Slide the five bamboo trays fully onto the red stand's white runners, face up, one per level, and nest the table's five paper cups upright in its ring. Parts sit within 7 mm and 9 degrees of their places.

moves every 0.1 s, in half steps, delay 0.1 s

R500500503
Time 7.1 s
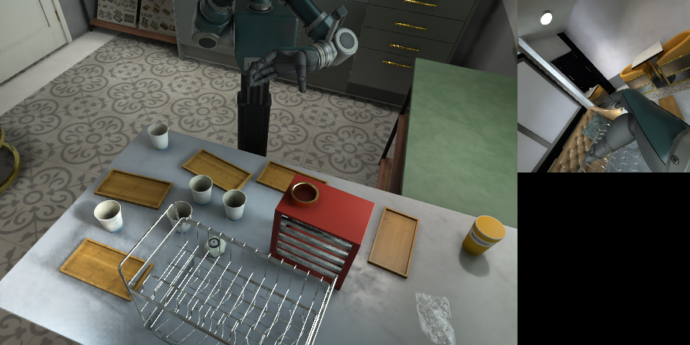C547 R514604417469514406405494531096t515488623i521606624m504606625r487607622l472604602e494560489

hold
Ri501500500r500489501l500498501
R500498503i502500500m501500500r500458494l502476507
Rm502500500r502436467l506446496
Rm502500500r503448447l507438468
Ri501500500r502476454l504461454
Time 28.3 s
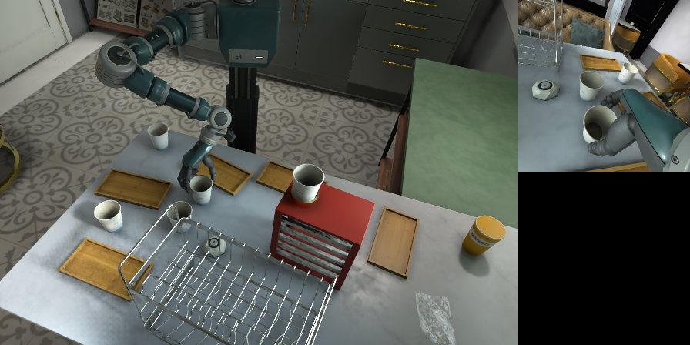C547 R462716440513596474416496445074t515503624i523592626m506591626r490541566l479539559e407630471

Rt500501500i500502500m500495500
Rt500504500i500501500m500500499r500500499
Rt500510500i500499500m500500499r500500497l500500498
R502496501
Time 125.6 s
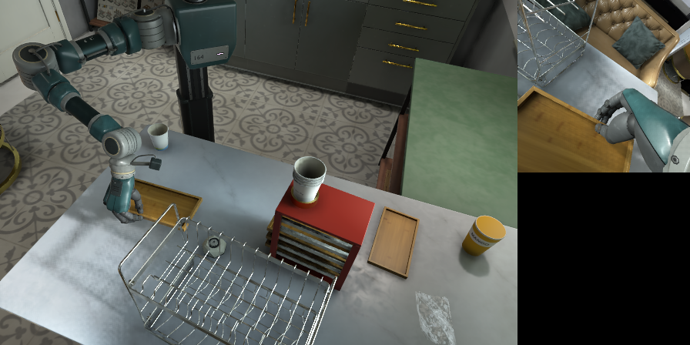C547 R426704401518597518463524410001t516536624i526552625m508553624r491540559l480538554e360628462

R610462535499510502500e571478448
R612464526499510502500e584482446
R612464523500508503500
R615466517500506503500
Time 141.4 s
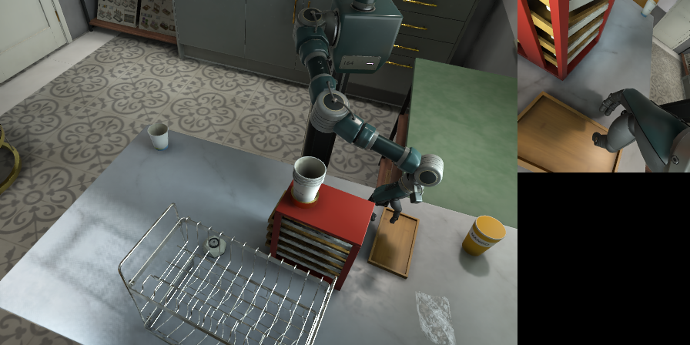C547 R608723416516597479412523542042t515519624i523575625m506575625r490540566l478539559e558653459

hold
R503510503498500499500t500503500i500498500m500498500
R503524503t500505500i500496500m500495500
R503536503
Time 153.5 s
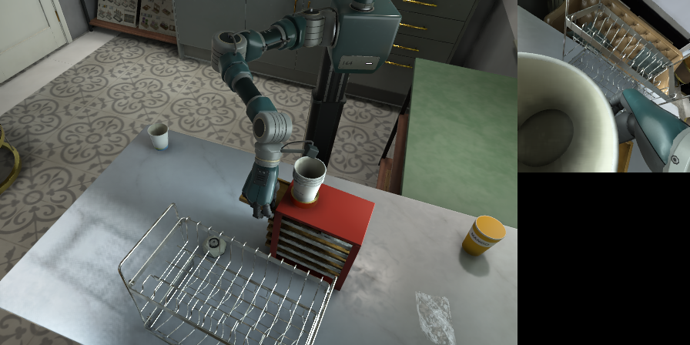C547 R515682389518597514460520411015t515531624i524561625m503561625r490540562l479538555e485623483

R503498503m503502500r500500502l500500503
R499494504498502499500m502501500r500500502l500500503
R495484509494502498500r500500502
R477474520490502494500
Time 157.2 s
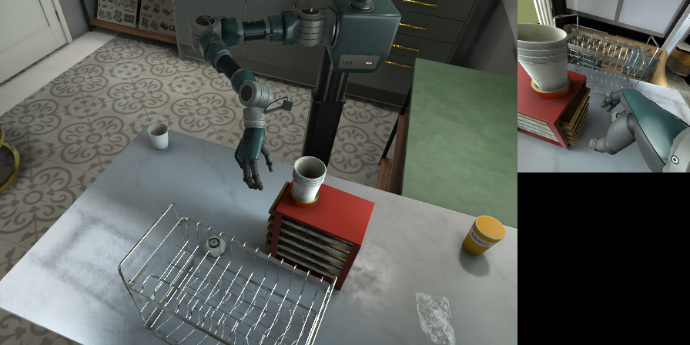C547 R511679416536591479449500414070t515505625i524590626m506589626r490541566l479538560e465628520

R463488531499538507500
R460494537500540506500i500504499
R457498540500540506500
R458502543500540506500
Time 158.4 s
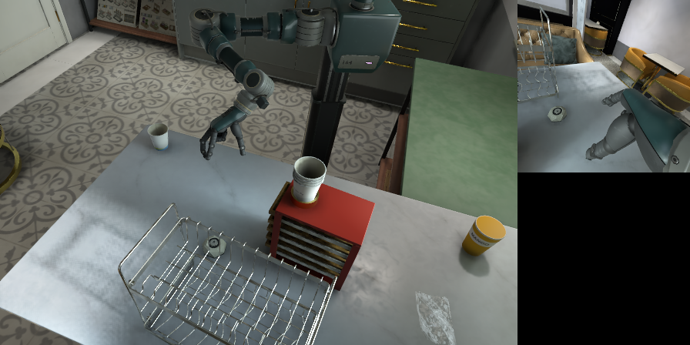C547 R481682441500593465403492479093t515492624i523598627m506602626r490541566l479538560e463629534

R439520561502542501500
R436520564502542501500
R432520566502540501500e500506543
R430522569502540501500
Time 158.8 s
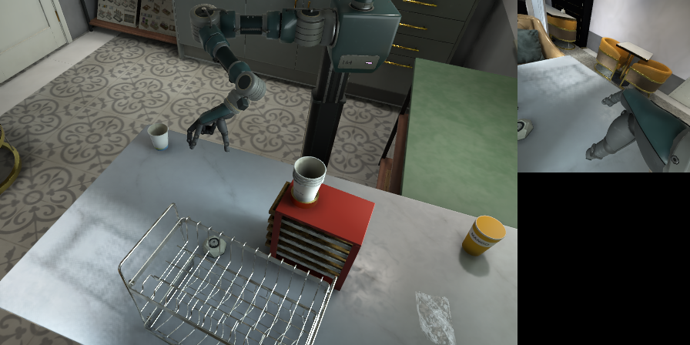C547 R468686453490594467401491507093t515492624i523598627m506602626r490541566l479538560e463629540

R427522572502540501500
R427520575500540500500
R426520576500542500500
R426518576498542499500
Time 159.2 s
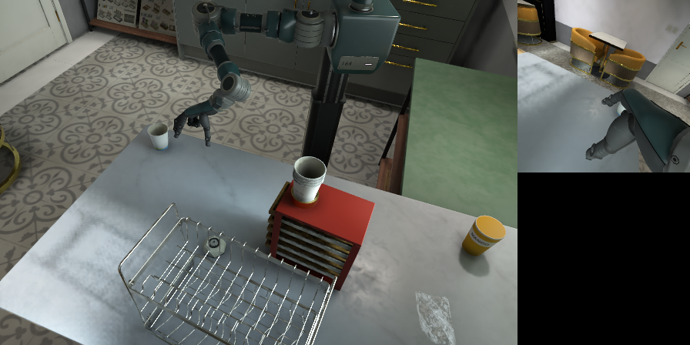C547 R453691467481594472406491534093t515492624i523598627m506602626r490541566l479538560e463629549

R426516573500540497500
R427514572500540497500
R430512572501540498500
R433512569500542500500
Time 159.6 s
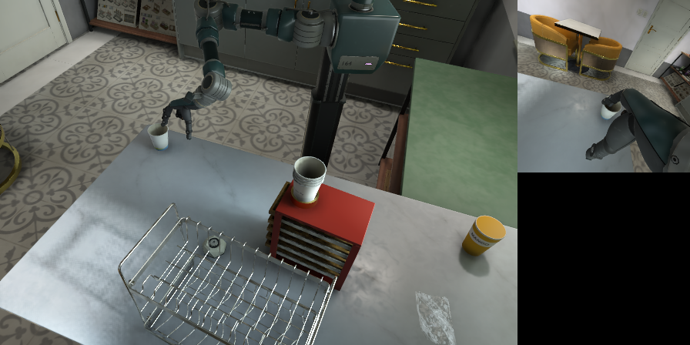C547 R437694482475594478420493559093t515492624i523598627m506602626r490541566l479538560e464628557

R436512564500542500500
R442514558500540500500
R448516553500540497500
R455520549500540497500
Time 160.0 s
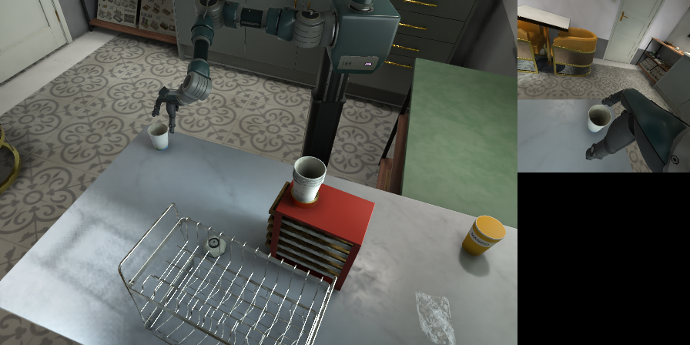C547 R424697495470594485439493579093t515492624i523598627m506602626r490541566l479538560e465627560

R463522539498540499500
R472526529498538499500
R480528520498536499500
R491524511501528498500
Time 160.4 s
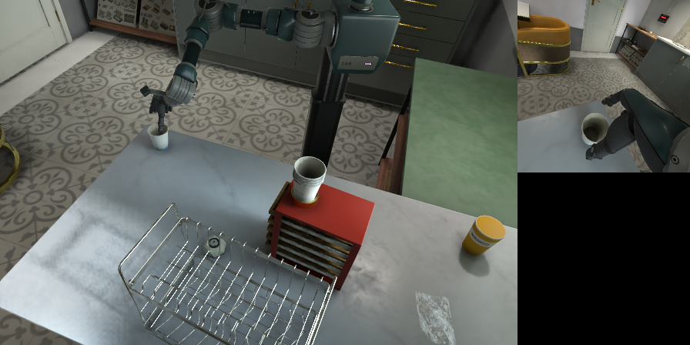C547 R417702503469595493463495593093t515492624i523598627m506602626r490541566l479538560e464628557

R497518503500520500500
R502508501
R502502501
hold
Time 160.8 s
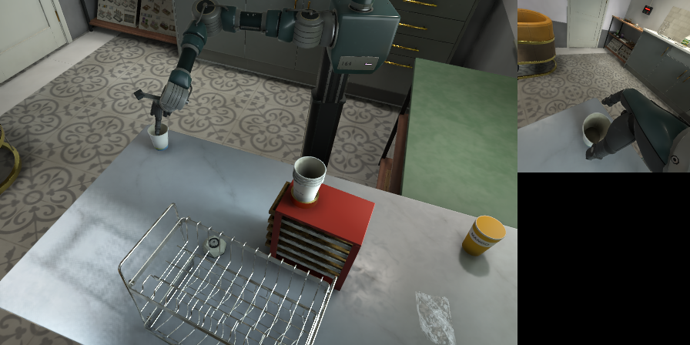C547 R416705503468595496474495596093t515492624i523598627m506602626r490541566l479538560e463628552

hold
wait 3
R501498498
hold
hold
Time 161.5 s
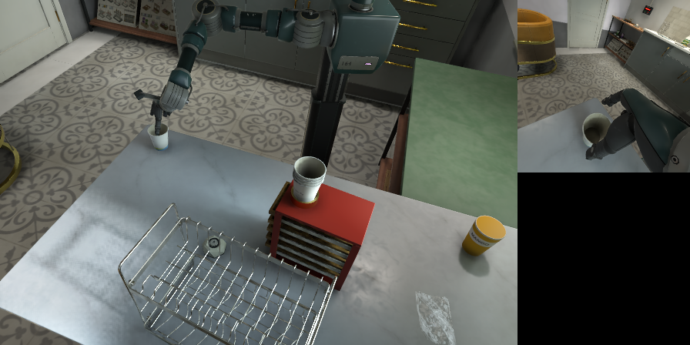C547 R415705503468595496474495596093t515492624i523598627m506602626r490541566l479538560e463628552

hold
R503510505
R503524508
R503536508
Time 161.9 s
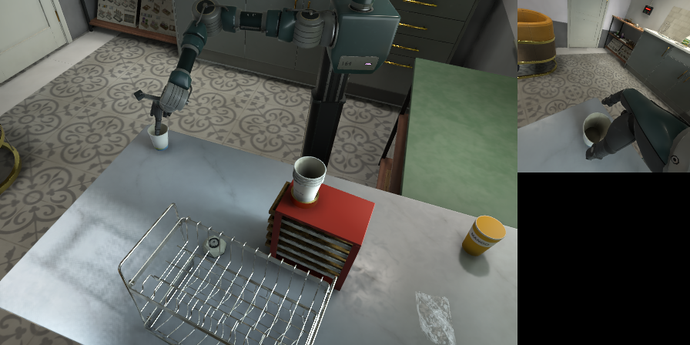C547 R415707504468595496474495596093t515492624i523598627m506602626r490541566l479538560e463628552

R505538507501502498500
R505534504
R503528503500500500500
hold
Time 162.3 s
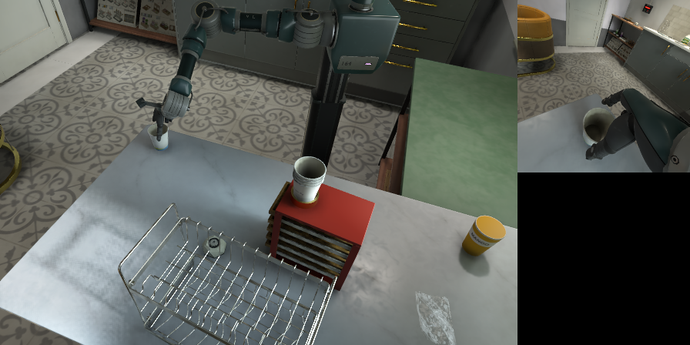C547 R416714504469595497475495597093t515492624i523598627m506602626r490541566l479538560e463629549

R503504503
hold
hold
Rt500504501i500504499m500498500
Rt500510501i500498499m500493500
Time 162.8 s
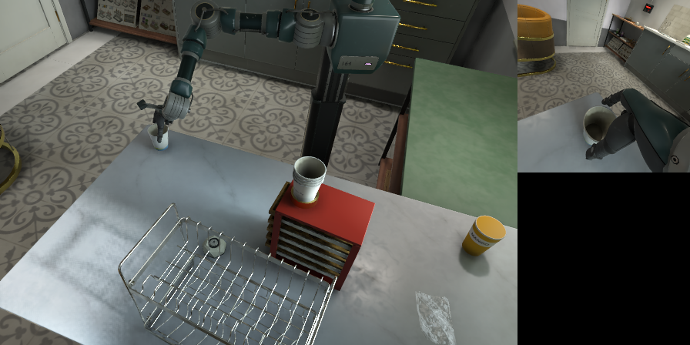C547 R416715505469595497474495596093t515492624i523598627m506602626r490541566l479538560e463629548

Rt500513501i500494499m500489500
Rt500511500i500492499m500489500
Rt500508499i500492499m500489499
Rt500507499i500490499m500490499
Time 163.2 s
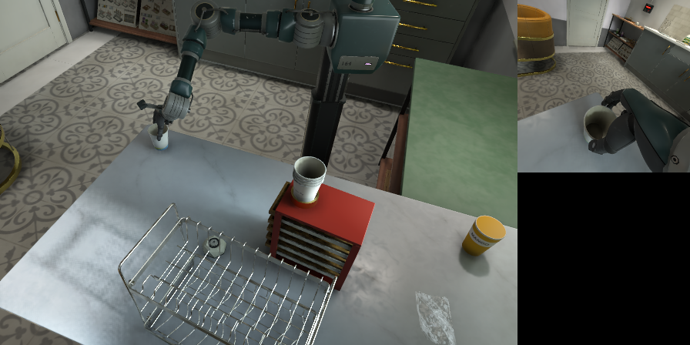C547 R416715505469595497474495596071t515505625i523592626m506591626r490541566l479538560e463629548

Rt499500500i500501500m500501500
Rt500504500i500501500m500501500r500500497l500501498
Rt500505501m500502500l501500497
R503494500t501508500i500495500m500495500
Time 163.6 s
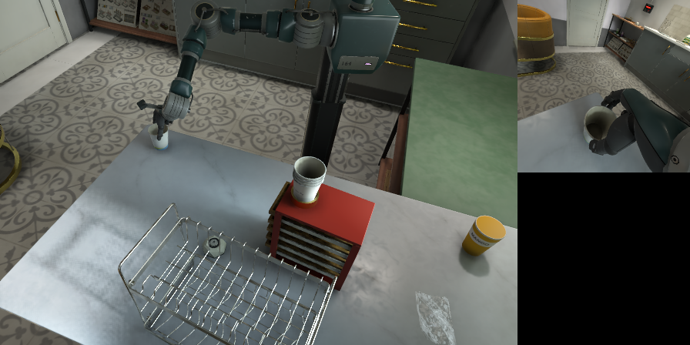C547 R416715505469595497474495596069t515506624i524591625m506589625r490541564l479539559e463629548

R503488500t501506500r500500497l501500497
R503480500m500494500
R502472501t500505500r500500497l500501498
R502456501m500497499l500501498
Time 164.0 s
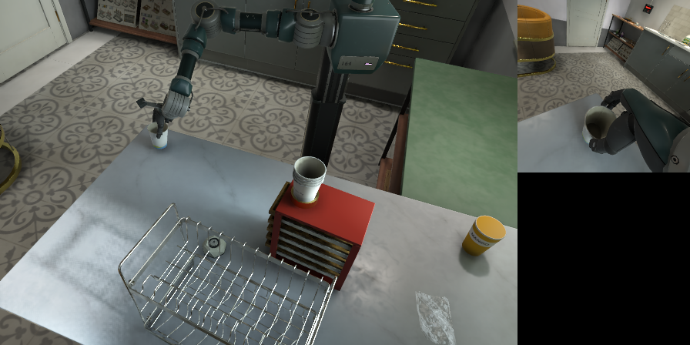C547 R416713504469595497474495596066t516507624i524589625m506587625r490540561l479539555e463629549

R503446503r500501498
R503448503
R502460501t500507500i500496500m500496500l500501499
R502478501
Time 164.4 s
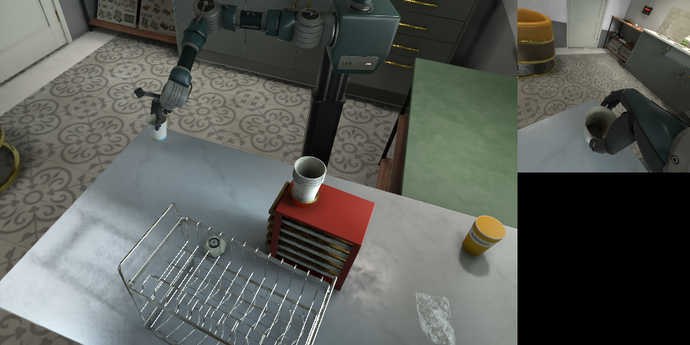C547 R416703505469595497474495596065t515508624i524588625m506586625r491541559l479540554e464627553

hold
R503498500
hold
hold
R510496482500498500500
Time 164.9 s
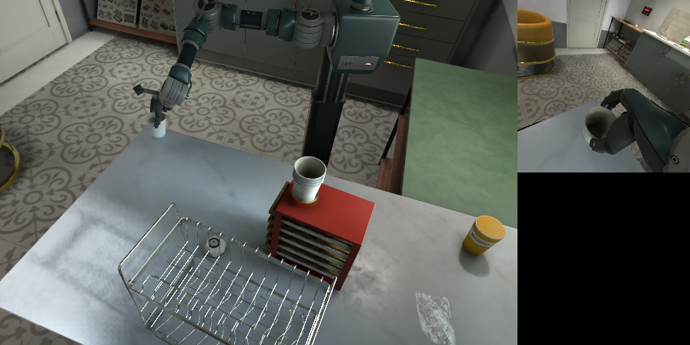C547 R416702504469595497474495596063t515509624i524588625m506585625r491541559l479541553e464627554

R518492460501494498500
R531488431503488497500t500507500i499496501m500496500r499501499
R538486414503486497500
R544484400503484497500
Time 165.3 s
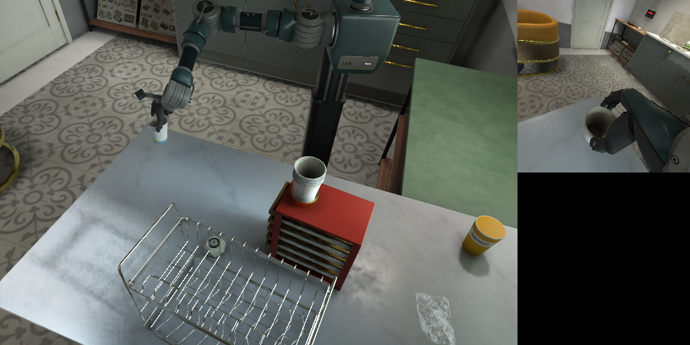C547 R420700495470595496469494595062t515509625i523587626m506585625r490542558l479541553e463628549

R546484395503482497500
R548482393504480495500
R546480395504480495500
R546478395503482497500
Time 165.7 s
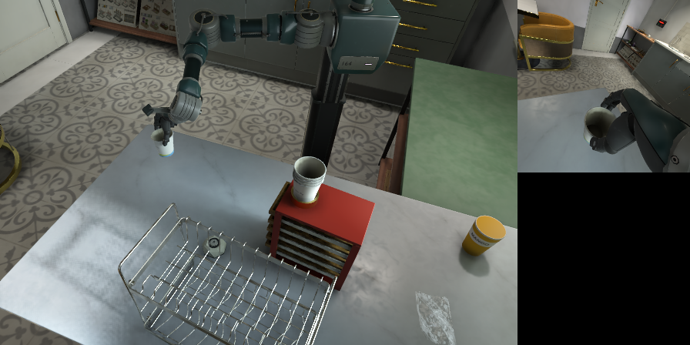C547 R428697474474596495457493590061t515510625i523587626m506584625r490542558l478541553e463631534

R544478395503482497500e515504412
R544474395503480497500e521498412
R544472395501478498500
R547470397500478497500
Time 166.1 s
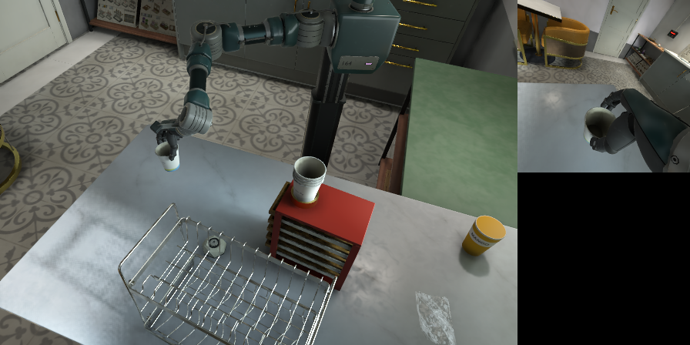C547 R437693452477597494445492583060t515510625i523586626m506584625r490542558l478541553e466632517

R545466399500478497500
R542460399500476497500
R541456401501476498500
R540448405500474497500
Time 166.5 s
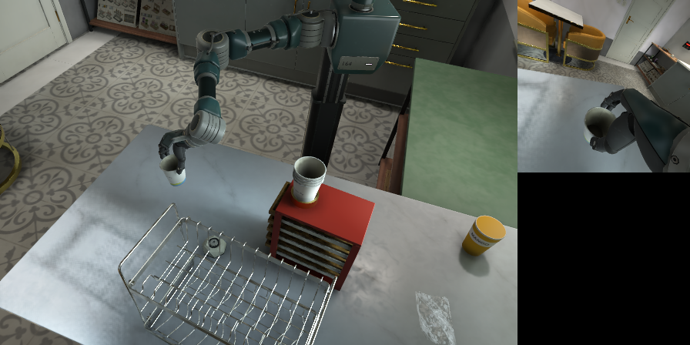C547 R445686431480598491433493574060t515510625i523586626m506584625r490542558l478541553e472631501

R539440409498472499500
R535428417496468499500
R533418425493466499500
R531408440491466498500
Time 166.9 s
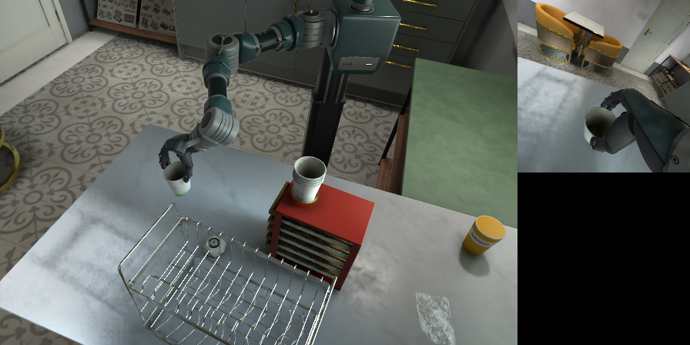C547 R453674412484598487419495559060t515511625i523586626m506584625r490542558l478541553e480628489

R533402452491466498500
R540396463491466498500
R546396471491466498500
R557398480491468498500
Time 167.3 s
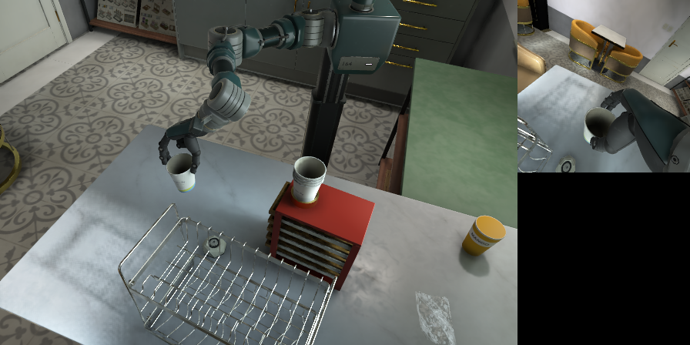C547 R460654402490597478408499538060t515511625i523586626m506584625r490542558l478541553e482620486

R568406485491470498500
R582414491493474496500
R592424492494476498500e516464490
R600434494497480500500
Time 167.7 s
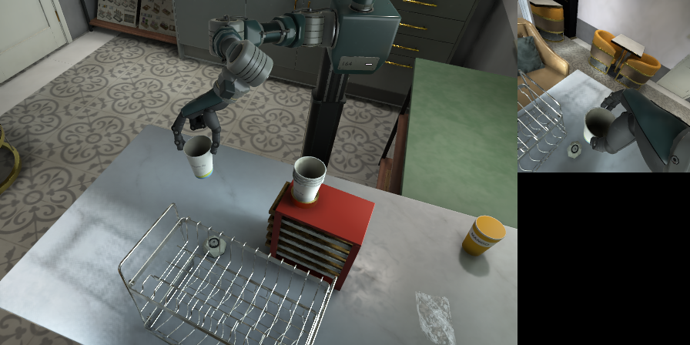C547 R473636399497596472402503519060t515511625i523586626m506584625r490542558l478541553e483614487

R606444494497482500500
R612454493500484500500e534470476
R613460495500484500500e538454480
R616466495500486503500e546440484
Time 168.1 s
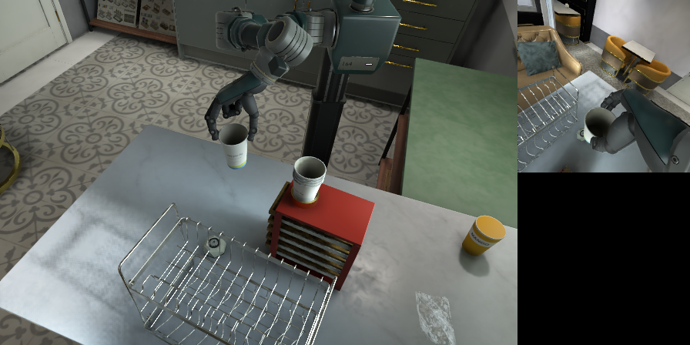C547 R494626397500596471400503507060t515511625i523586626m506584625r490542558l478541553e489607483

R617470496500486503500e551434486
R619476494500486503500e560434486
R619482494502484504500e564436487
R613492495502484504500e564450484
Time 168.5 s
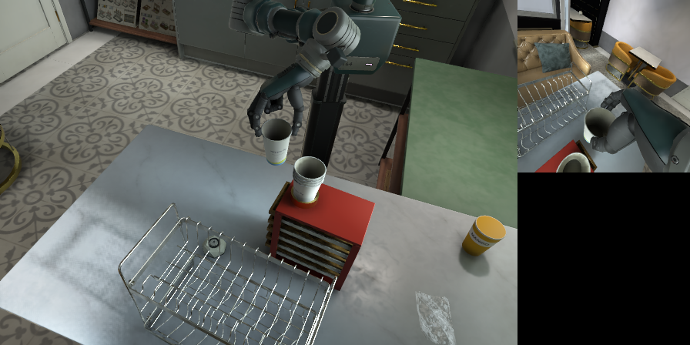C547 R518620395501596471400500497060t515511625i523586626m506584625r490542558l478541553e499594480

R602502496503484505500e560464483
R574514498503486505500e545478488
R545520500502488504500e525490493
R521514503500492503500
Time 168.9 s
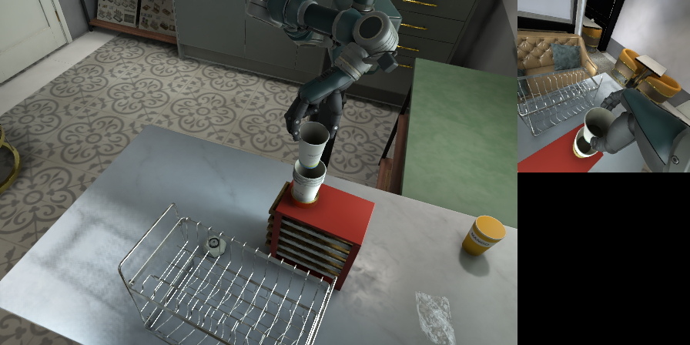C547 R535622394500596473401496487059t515511625i523586626m506584625r490542558l478541553e510586478

R507506504
hold
hold
hold
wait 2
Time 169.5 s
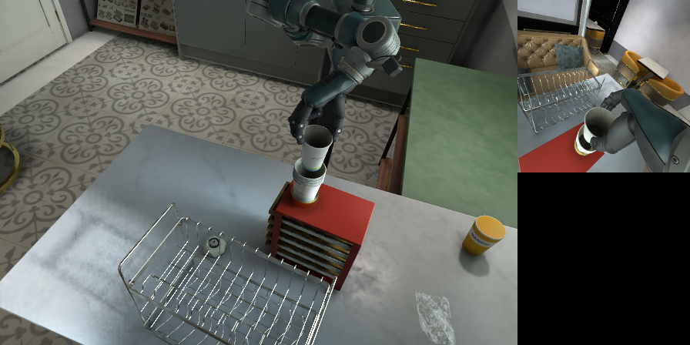C547 R537623394500596473401495484059t515511625i523586626m506584625r490542558l478541553e511585477

R503498505
Ri501497499m500496499
hold
hold
hold
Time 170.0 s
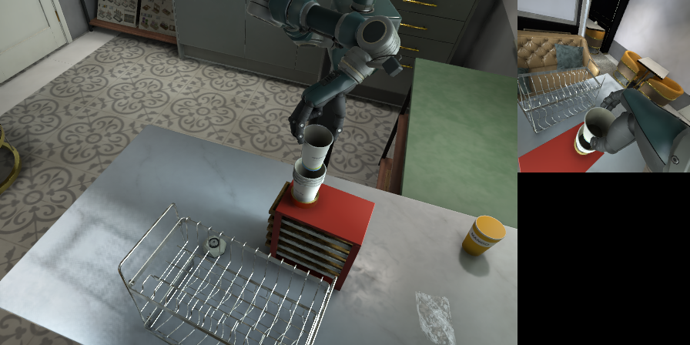C547 R537623394500596473401496484059t515511625i524586625m506583625r490542558l478541553e511585478

R503510503
R500520503
R500528503
R500532503
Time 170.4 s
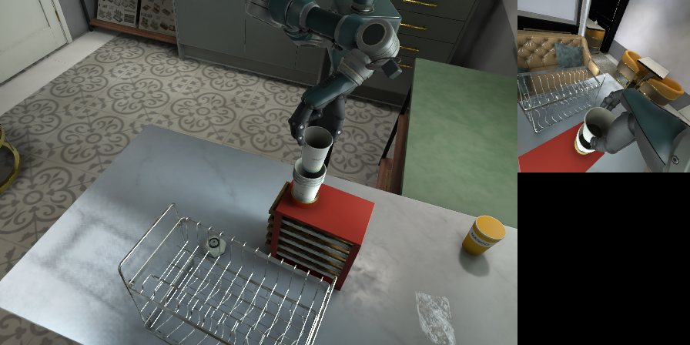C547 R537625394500596473401495484059t515511625i524586625m506583625r490542558l478541553e511586477

R503542503
R505552504
R505558504
R502560504
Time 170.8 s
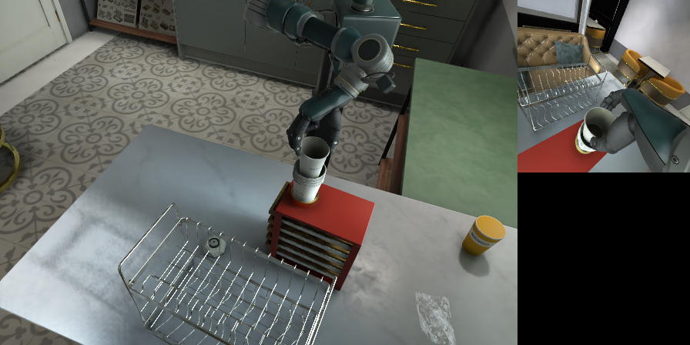C547 R537633394500596473401496484059t515511625i524586625m506583625r490542558l478541553e509589476

R500550503
R503536503
R503516503499500502500
R505504504
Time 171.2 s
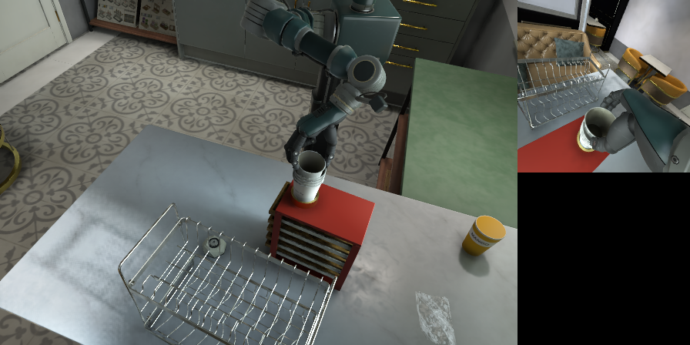C547 R536644394500596473401495484059t515511625i524586625m506583625r490542558l478541553e507593475

hold
hold
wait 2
R503500503t501504500i499498500m500498500
Rt500501500i500499500m500499500
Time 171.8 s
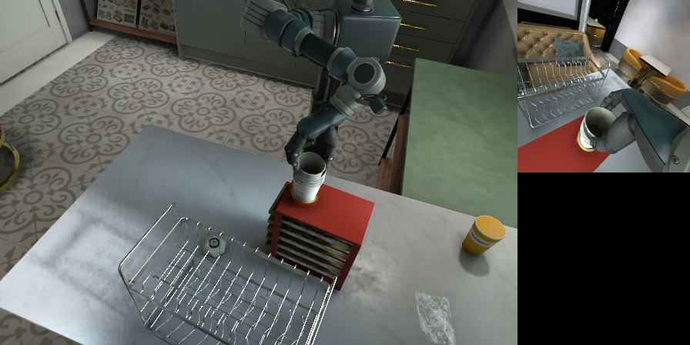C547 R537644394499596473401495484059t515511625i524586625m507583625r490542558l478541553e507593475

Rt500499500i500501500m500501500
Ri500501500m500501500
Rt500498500i500502500m500502500
Rt500498500i500503500m500503500
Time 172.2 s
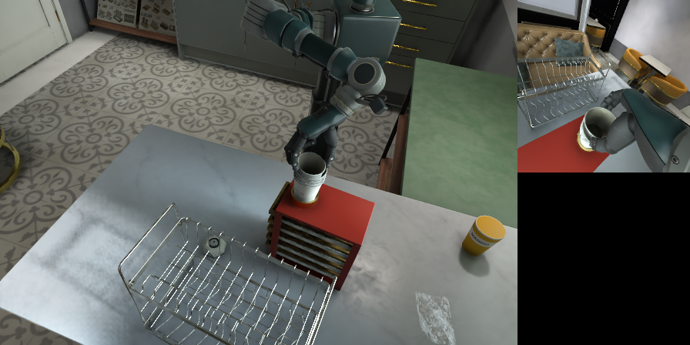C547 R537644394499596473401495484061t516509625i524587625m507584625r490542558l478541553e507593475

Rt499494500i500506500m500506500r500500501l500500501
Rt499487500i500510500m500511500r500498503l500498503
Rt499485499i500508500r500498504l501498503
Rt499487498i500504500r500498504l501499503
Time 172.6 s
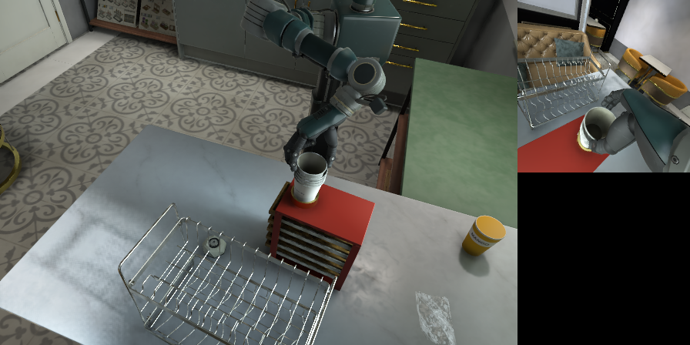C547 R537644394499596473401495484074t515503625i524593625m507591625r490542559l478540554e507593475

Rt500496499r500499503l501499502
Rt500502500r500500502l500500502
R503498503503500500500t500504501r500500502l500500502
R503494500516500500500r500500502
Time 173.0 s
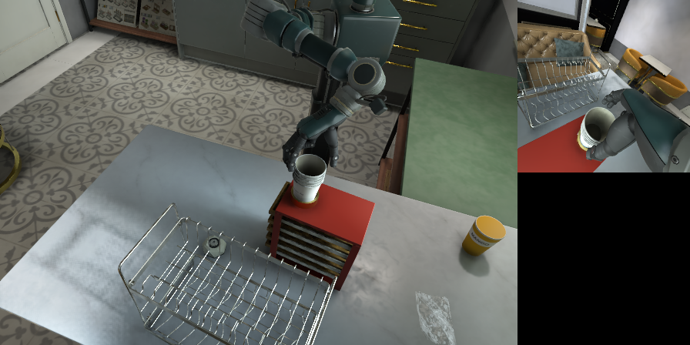C547 R537644394499596473401495484089t515493624i524597625m507596625r490540563l479539557e507593475

R503490497528502501500r500500502l500500502
R503492497523502501500
R504496501510500501500
R502498504
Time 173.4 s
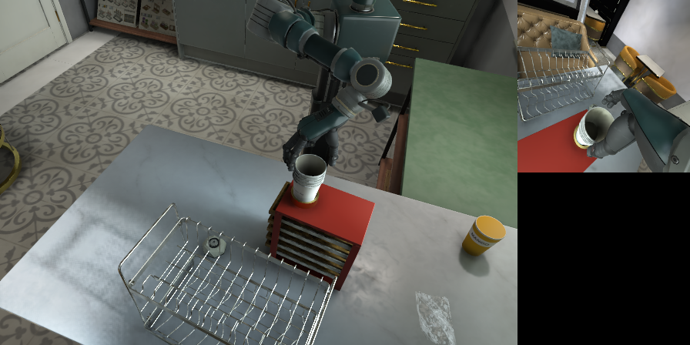C547 R537643394499599486401497485086t515496624i524597625m507596625r490540566l478539559e512593472

hold
hold
hold
hold
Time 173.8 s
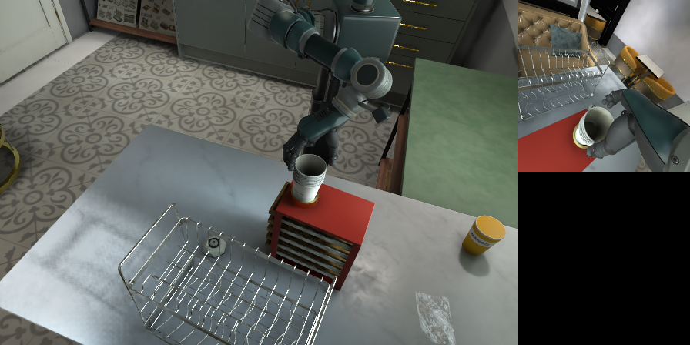C547 R537643394499599486401497484086t515496624i524597625m507596625r490540566l478539560e512593472

R502500501
hold
hold
R503498503
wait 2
R503482503m500501500
R502464504
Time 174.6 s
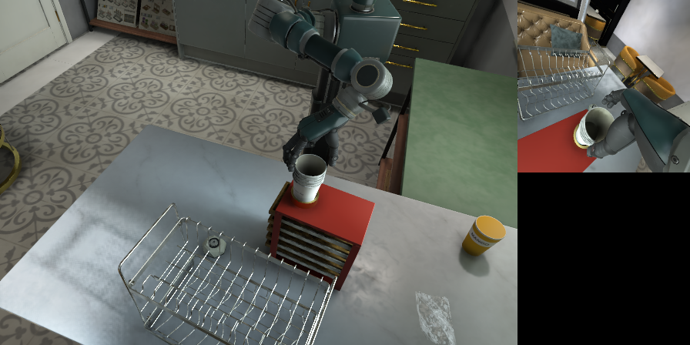C547 R537643394499599486401497484086t515496624i524597625m507596625r490540566l478539560e512593472

R499440504
R493428508
R484422512
R476428516
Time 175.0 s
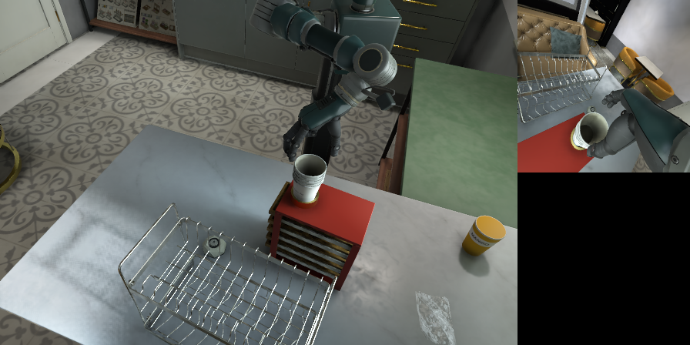C547 R536633394499599486401497484086t515496624i524597625m507597625r490540566l478539560e513590473

R476442516
R484460512
R495480506
R500492503
